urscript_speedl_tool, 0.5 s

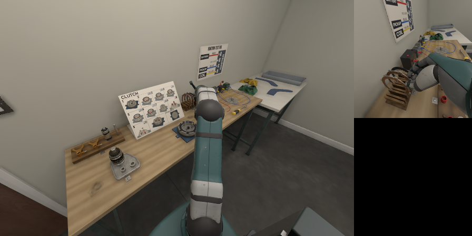R 136 439 881, -48 67 58, 79 3 61, 12, tips 15 33 125, 24 60 125, 6 60 125. Base. Head -32 37. Camera 592, 0 60 80, 100 0 0

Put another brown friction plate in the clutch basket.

speedl(in_tool([0.000, 0.000, 0.034, 0.01, 0.00, -0.01]), a=5)
rq_move(224)
set_thumb([0.000, 0.000, 0.000])
set_index([0.000, 0.000, 0.000])
set_middle([0.000, 0.000, 0.000])
set_base([0.000, 0.000, 0.000])
set_head([0.00, 0.00])
